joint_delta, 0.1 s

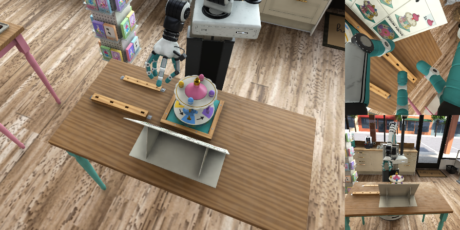R joints 24 3 128 0 17 82, 539 -209 338, 48 -21 -85, -29 -95 7, 49, tips 0 -33 147, 113 -37 129, 19 26 146, -19 26 147, -111 -36 131. Torso joints 818. Base. Camera 1189 -73 1061, -55 -7 -83, -13 99 -1

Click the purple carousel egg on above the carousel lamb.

done
